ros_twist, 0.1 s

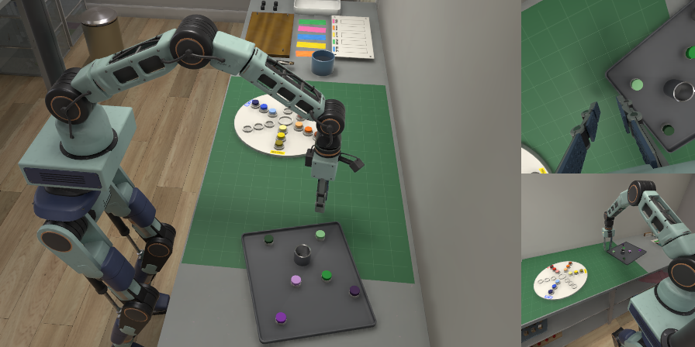R 661 -24 901, 1 0 -100, -15 -99 -1, 35. Base. Camera 585 -940 1867, -7 72 -69, 99 10 0

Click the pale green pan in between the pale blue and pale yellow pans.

twist: {linear: {x: 0.013, y: -0.178, z: -0.026}, angular: {x: 0.01, y: 0.07, z: -0.08}}
gripper: {position: 0.035}
cmd_vel: {linear: {x: 0.000, y: 0.000}, angular: {z: 0.00}}
